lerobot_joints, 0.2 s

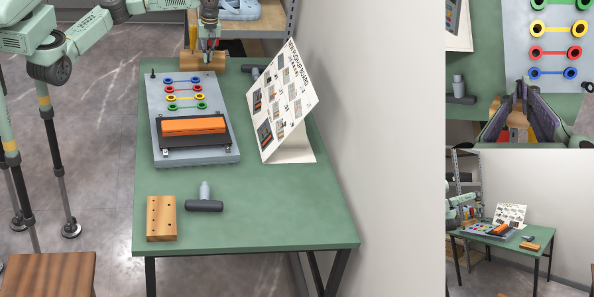R joints -76 101 81 73 82 101 72, 696 374 150, 0 0 -100, -94 -33 0, 7. Torso joints 607. Base. Camera 993 -1410 1197, -9 76 -64, 98 17 6
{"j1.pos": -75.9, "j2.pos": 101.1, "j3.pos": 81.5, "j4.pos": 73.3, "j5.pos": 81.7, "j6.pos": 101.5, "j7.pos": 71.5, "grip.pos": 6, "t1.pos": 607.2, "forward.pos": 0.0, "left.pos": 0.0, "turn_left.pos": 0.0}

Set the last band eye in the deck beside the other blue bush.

{"j1.pos": -76.0, "j2.pos": 99.1, "j3.pos": 83.5, "j4.pos": 69.3, "j5.pos": 84.2, "j6.pos": 99.3, "j7.pos": 76.3, "grip.pos": 0, "t1.pos": 607.1, "forward.pos": 0.0, "left.pos": 0.1, "turn_left.pos": 0.0}
